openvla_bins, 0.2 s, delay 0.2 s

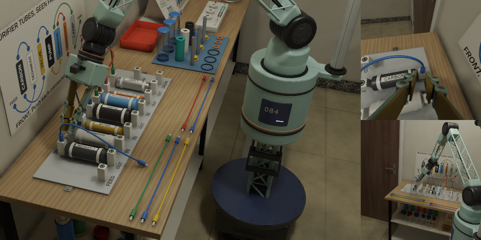R -386 21 1576, -33 93 13, -83 -35 44, 24. Base. Camera 1075, 5 -81 -59

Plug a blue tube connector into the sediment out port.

153 121 126 122 156 112 34 128 128 128
